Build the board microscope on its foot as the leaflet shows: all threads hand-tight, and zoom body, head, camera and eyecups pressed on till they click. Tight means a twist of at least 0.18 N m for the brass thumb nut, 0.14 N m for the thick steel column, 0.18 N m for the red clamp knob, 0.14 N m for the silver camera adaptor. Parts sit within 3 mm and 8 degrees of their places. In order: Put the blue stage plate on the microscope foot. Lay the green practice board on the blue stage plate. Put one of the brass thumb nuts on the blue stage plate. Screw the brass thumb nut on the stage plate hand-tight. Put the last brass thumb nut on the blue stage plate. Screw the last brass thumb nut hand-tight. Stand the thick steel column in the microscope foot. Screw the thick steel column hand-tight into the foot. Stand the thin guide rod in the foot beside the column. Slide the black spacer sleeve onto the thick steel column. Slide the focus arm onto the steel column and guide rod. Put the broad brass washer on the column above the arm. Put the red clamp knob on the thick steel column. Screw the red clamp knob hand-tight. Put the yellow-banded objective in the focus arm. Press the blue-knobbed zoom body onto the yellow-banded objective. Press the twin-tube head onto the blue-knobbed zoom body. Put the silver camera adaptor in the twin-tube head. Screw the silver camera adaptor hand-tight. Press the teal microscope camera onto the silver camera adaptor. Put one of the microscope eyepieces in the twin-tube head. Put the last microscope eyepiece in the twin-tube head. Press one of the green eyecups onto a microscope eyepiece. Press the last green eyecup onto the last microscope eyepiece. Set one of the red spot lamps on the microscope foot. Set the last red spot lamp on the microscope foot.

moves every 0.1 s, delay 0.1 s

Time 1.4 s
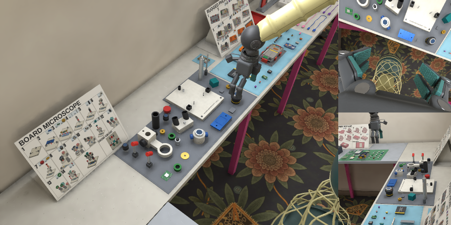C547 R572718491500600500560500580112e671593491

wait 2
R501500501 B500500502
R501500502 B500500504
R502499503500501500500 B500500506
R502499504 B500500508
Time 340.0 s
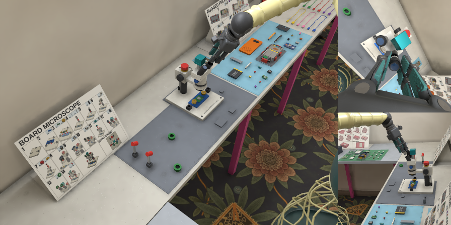C547 R552725550467590528503472596028e678657586

R499504499499500501500
R499505499
R499505500
R499505500
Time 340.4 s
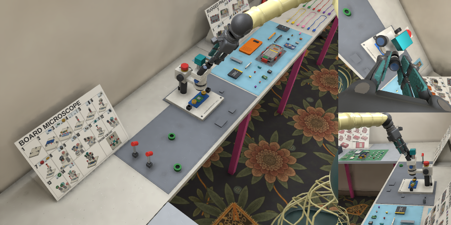C547 R551727550466590527503473596028e678658586

R498505500
R498505501
R498505501
R499504501e498505502
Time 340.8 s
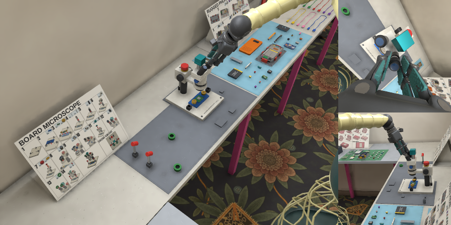C547 R550730551466590527503472596028e677658586

R499504501
R498506501
R498506501
R498505500
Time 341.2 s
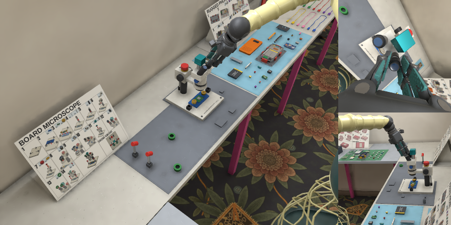C547 R549732552466590527503472596027e676659586

R499505500
R499505500
R499503500
hold
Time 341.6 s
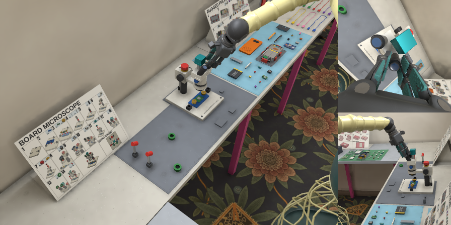C547 R549734552466590527503472596027e675660586

hold
R500500499500500500514
R500500499500500500508
hold
hold
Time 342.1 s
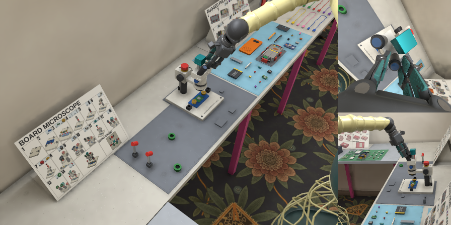C547 R549734552466590527503472596036e675660586

R502494498
R506483494
R504474488499502499500
R492470480498507497500e482477485
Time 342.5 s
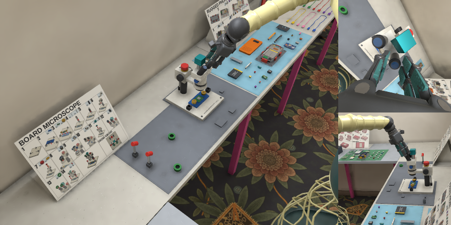C547 R550729551466590527504473596036e677657585

R477475471496512495500e461469475
R467488462495516494500e446467467
R465500458494518494510e440472464
R465508458493519494500e441482465
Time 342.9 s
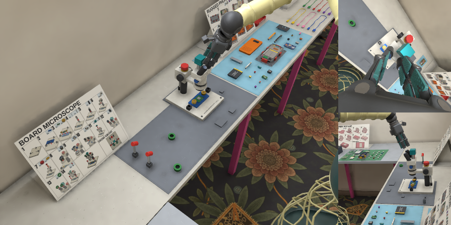C547 R540721537478594527521478595036e655644572

R468518461492517495500e446494469
R472532466493515497500e453504476
R476541472494513498500e458511481
R478544474494512498500e460515484
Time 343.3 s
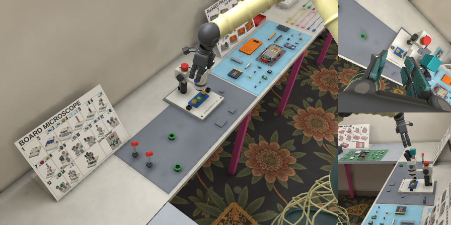C547 R527731521491597521543485589046e633644560

R479545474494511499500e462518485
R478545474495511499500e464520485
R479545475494511499500e465523484
R478545475494511500500e467524485
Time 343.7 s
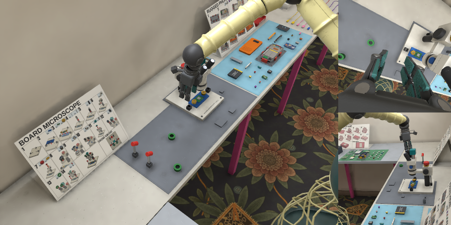C547 R517751510497599514558490581046e617652553

R479545475494512500500e468526485
R479545475494512500500e469528485
R480543476494511500500e472528485
R482538479495509501500e477525487
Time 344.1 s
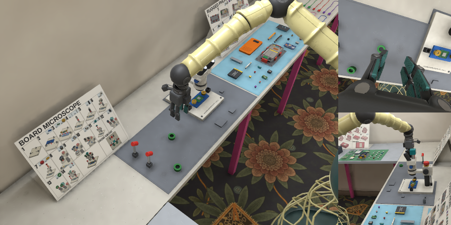C547 R508770499500600506571496570046e603664545

R486532483496507501500e482522490
R490526490497505501500e488518494
R494521495498503501500e492514497
R498517498499502501500e495510499
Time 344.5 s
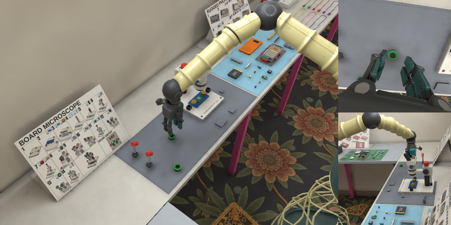C547 R502784492501600501578499563046e596672541

R499512499e498506500
R500508499e499504500
R500504500
hold
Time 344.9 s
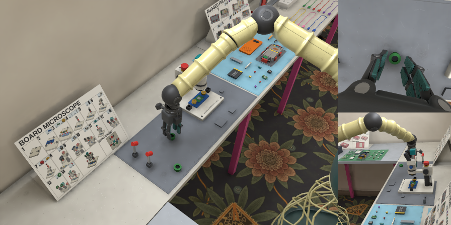C547 R501789492500600500578500562046e595674541

hold
hold
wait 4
R500505500
R499510500
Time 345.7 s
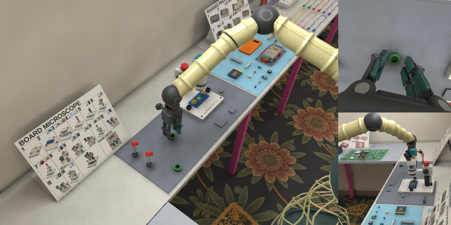C547 R501789492500600500578500562046e595675541

R499513500
R500512500
R501509500
R500505500
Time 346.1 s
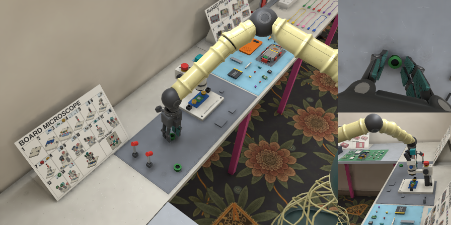C547 R501794492500600500578500562046e594677540

R500502500
hold
R501500499501500501481
R500499499
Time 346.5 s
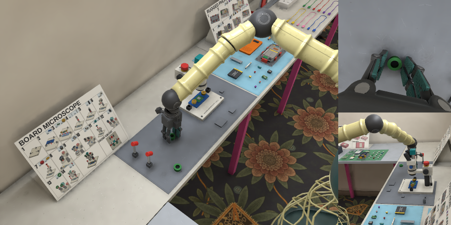C547 R501795492500600500578500562045e593677540

R500499499500500500500
R500500500
hold
hold
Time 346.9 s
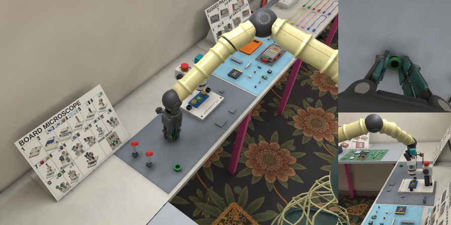C547 R501795492499600500578500562032e593677540

R500499500500500500490
hold
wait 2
R500500499
Re500503502
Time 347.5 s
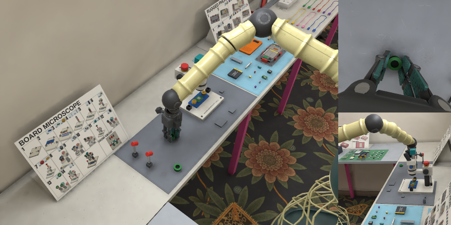C547 R501795492499600500578500562032e593677540

hold
hold
hold
R500496500
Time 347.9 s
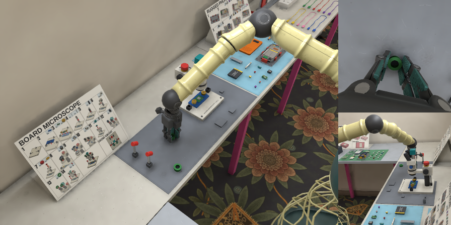C547 R501795492499600500578500562032e594678541

R501492500
R503480502
R506468506501500501500e513480508
R514458514503500503500e524470515
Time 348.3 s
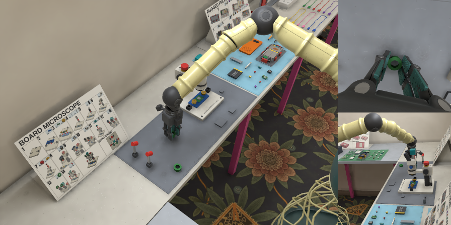C547 R502787494498600501578501562032e597672542

R521453522504501505500e533463520
R524450526504501506500e537462521
R525450526505501505500e539464520
R525451526505501505500e540467519
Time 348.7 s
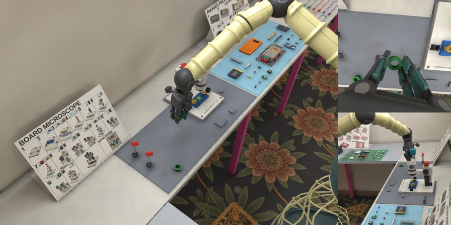C547 R512766504489599507579504561032e613656551

R524451526505501505500e542470518
R525450526505500505500e543472517
R525451526505500505500e544475516
R524451526505501505500e545478515
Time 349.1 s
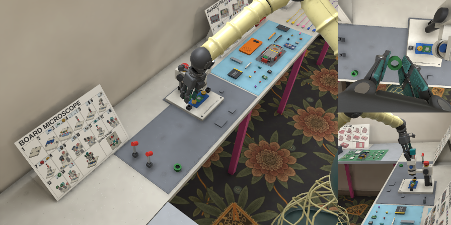C547 R523745515481597514579507561032e632644560

R525451526505501505500e546481514
R526452527505501505500e546484515
R527455529506501505500e547488515
R527466529506502506500e545494515
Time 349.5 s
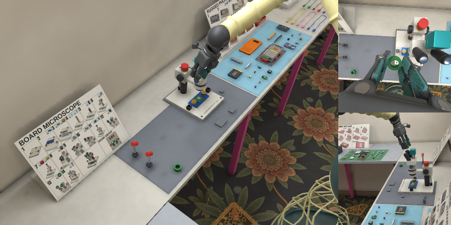C547 R534725527473594521579509561032e653637567

R525477527506502506500e541499515
R519492521505501504500
R512505514503500502500
R504512508
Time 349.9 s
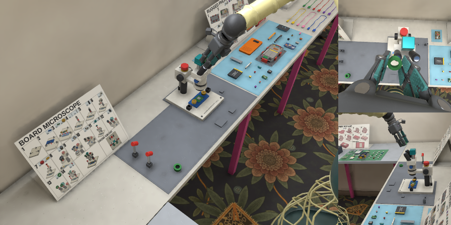C547 R543720536467590527579511561032e666638572

R499513504
R498509501
R498506500
hold
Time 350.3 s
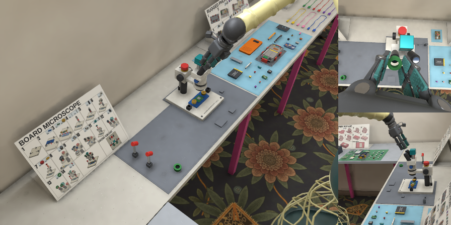C547 R542724538467590527579511561032e665639572

hold
hold
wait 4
R500501500
R499503501
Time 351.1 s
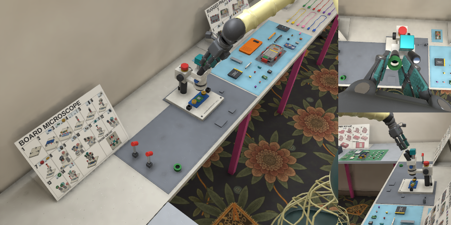C547 R542725538467590527579511561032e665639573

R499505501
R499505501500501500500
R499504501
R498504501
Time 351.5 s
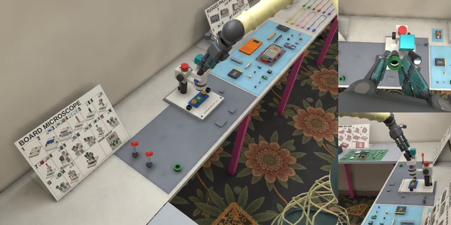C547 R542727538467590528579511560032e664640573

R498505500e497504502
R498505500
R498505501
R498505501
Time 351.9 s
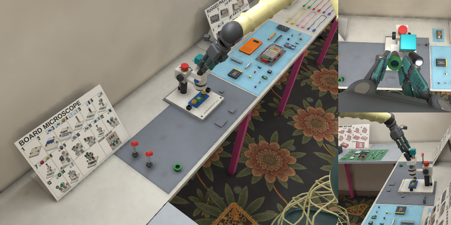C547 R541729539467590528579511560032e663641573

R498505501
R500500500
hold
hold
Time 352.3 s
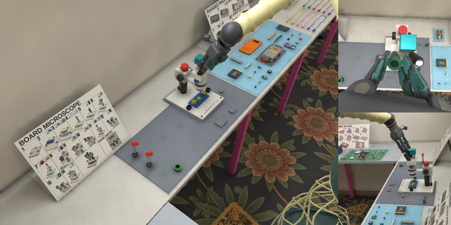C547 R541729539467590527579511560032e663641573

hold
hold
hold
R500500500500500500515
R500500500500500500509
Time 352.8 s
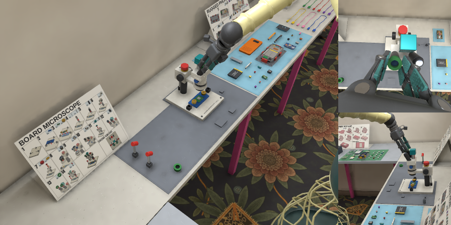C547 R541729539467590528579511560032e663641573

hold
hold
hold
R502494497
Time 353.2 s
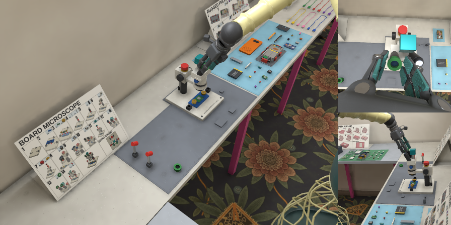C547 R541729539467590528579511560041e663641573

R504487494
R500481485499500499500
R492480473498499497500e486487486
R484491460497499495500e471488480
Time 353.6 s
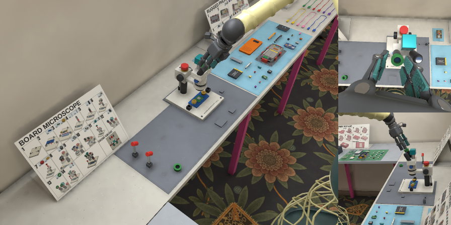C547 R540722533468591526579511560041e661637570

R481508450496499494500e459491476
R480523449496499494500e454496475
R482533452495499495504e453502477
R483537454495499495500e454507478
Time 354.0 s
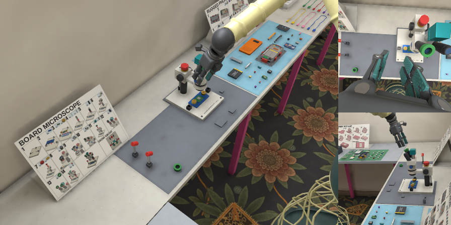C547 R532730512476595520579507560044e642635559

R483538454495499495500e454510477
R482539454496499495500e454514476
R483538454496499496500e456516476
R483538454495499496500e457519475
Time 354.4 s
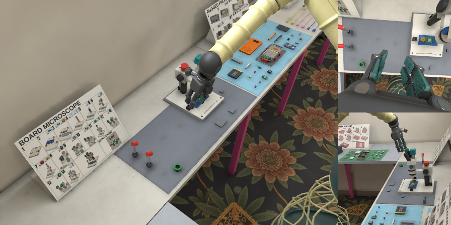C547 R524747492484598514579504561045e622640548

R483537454495499496500e458521475
R483538454495499495500e458524473
R482539454495499495500e459527472
R482539455496499495500e461530472
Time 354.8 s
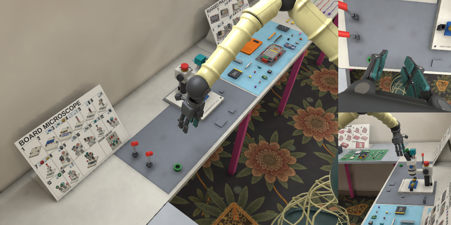C547 R517763472491599508579502562045e603650535

R483538455496499496500e463531471
R485534459496499496500e469530474
R487530464496499497500e474528477
R489526473497500498500e480524482
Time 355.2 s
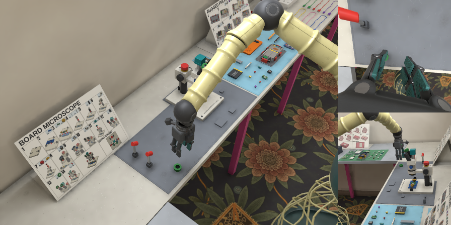C547 R510778454498600503578500563045e589663523

R492523481498500498500
R496520489
R499517495
R499511499499500501500
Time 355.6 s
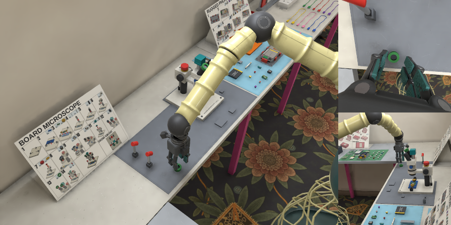C547 R508787449500600501578499563045e584669518

R500506500
R500503500
hold
hold
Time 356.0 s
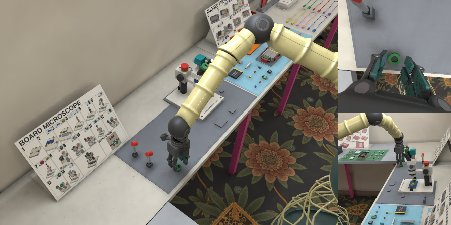C547 R507789449500600500578500563045e584670518

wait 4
R500505500
R499511500e497508500
R499514500e496511500
R499512500
